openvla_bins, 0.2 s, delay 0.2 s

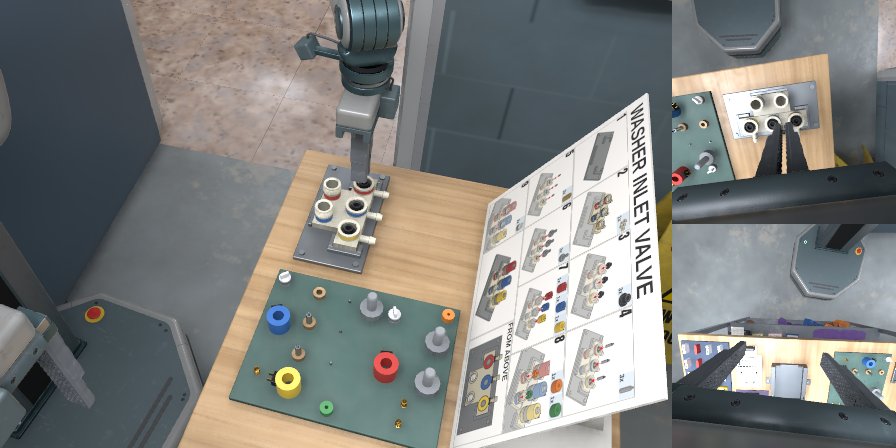R -258 204 526, 0 63 78, 36 -72 59, 128. L 37 -81 951, -1 64 77, 26 -74 62, 7. Camera 776, 0 -63 -78

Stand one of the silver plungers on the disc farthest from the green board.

128 128 128 128 128 128 255 129 130 131 128 128 128 13
